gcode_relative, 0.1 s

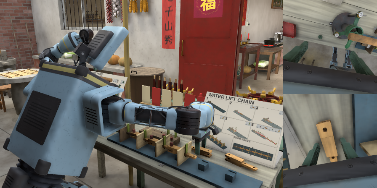R 466 -494 8, 0 0 -100, -100 -1 0, 55. L 389 270 368, 0 0 -100, 0 -100 0, 110. Base. Camera -585 -997 648, 73 62 -29, 64 -76 -2

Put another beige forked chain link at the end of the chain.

T1 G91 G1 X0.0 Y0.0 Z0.0 A0.0 B0.0 C0.0 S15.3
